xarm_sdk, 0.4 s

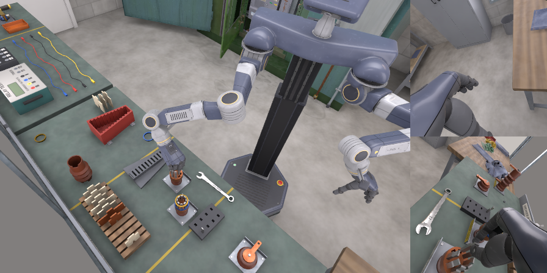R 524 -343 149, 3 6 -100, 42 91 7, 0, tips 15 38 124, 17 54 126, 7 45 62, -11 42 56, -22 42 51. L 410 308 250, 11 -5 -99, 23 -97 7, 96, tips 15 12 123, 21 -106 124, 4 -106 125, -13 -107 122, -28 -104 102. Base. Camera 1002 -67 1051, -59 -21 -78, -40 91 6
right.set_servo_cartesian([524.1, -342.6, 149.1, 176.2, -0.1, 155.3])
right.set_gripper_position(0)
right.move_thumb(14.8, 37.7, 123.9)
right.move_index(16.9, 54.0, 125.9)
right.move_middle(6.5, 44.9, 62.5)
right.move_ring(-10.5, 42.4, 55.9)
right.move_little(-22.1, 41.6, 51.1)
left.set_servo_cartesian([410.2, 308.0, 249.7, 175.9, -5.2, 13.6])
left.set_gripper_position(850)
left.move_thumb(15.0, 12.0, 123.1)
left.move_index(21.1, -105.7, 124.2)
left.move_middle(4.0, -106.2, 125.3)
left.move_ring(-12.6, -106.9, 121.6)
left.move_little(-28.1, -104.4, 102.2)
base.move(0.0, 0.0, 0.0)

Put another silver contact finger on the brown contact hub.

right.set_servo_cartesian([523.6, -343.1, 137.9, 176.2, 0.0, 155.1])
right.move_thumb(15.9, 48.5, 119.8)
right.move_index(18.5, 42.1, 121.6)
right.move_middle(6.5, 44.9, 62.3)
right.move_ring(-10.8, 42.6, 55.6)
right.move_little(-21.4, 40.7, 51.7)
left.set_servo_cartesian([410.0, 307.8, 249.9, 175.9, -5.3, 13.6])
base.move(-0.1, -0.1, 0.0)
